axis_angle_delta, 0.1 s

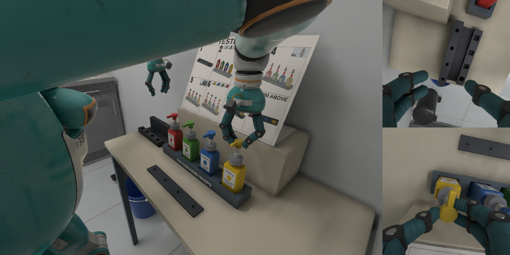R 512 -201 189, 1 1 -100, -43 90 0, 15, tips 0 -16 145, 12 16 146, -12 17 146. L 463 288 218, 0 -1 -100, -91 -42 0, 50, tips 0 34 145, 12 -33 146, -12 -33 147. Base. Camera 205 -490 427, 43 78 -44, 87 -48 0

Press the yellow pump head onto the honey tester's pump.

right position: -0.1 -0.2 -0.1; rotation: -0.97 0.22 0.05 0.1; gripper: 0.0; thumb: 0.0 2.3 -1.1; index: 0.0 -2.0 -0.8; middle: 0.0 -1.9 -0.8
left position: 0.0 0.0 0.0; gripper: 5.1; thumb: 0.0 0.1 0.0; index: 0.0 0.0 0.0; middle: 0.0 -0.1 0.0
base: 0.0 0.0 0.0
